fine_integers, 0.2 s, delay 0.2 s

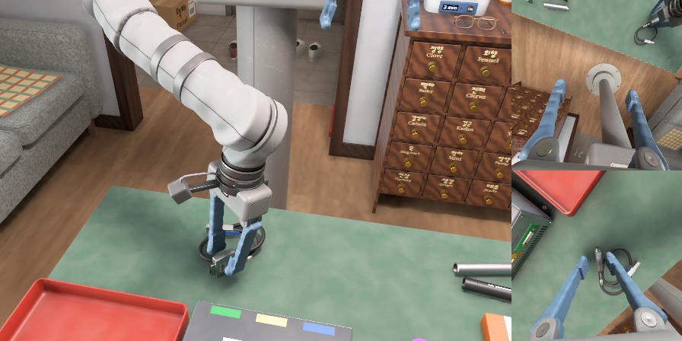R 613 10 47, 6 -15 -99, -69 -72 7, 36. L 361 206 350, 0 0 -100, 10 -100 0, 124. Camera 1109 127 621, -78 -11 -62, -14 99 0
61350,1012,4719,27989,-11265,1731,3560,36118,20559,34977,31367,1497,-22,12400

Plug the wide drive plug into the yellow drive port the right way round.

60981,1451,5307,26028,-10763,5918,3560,36121,20562,34979,31364,1496,-17,12400
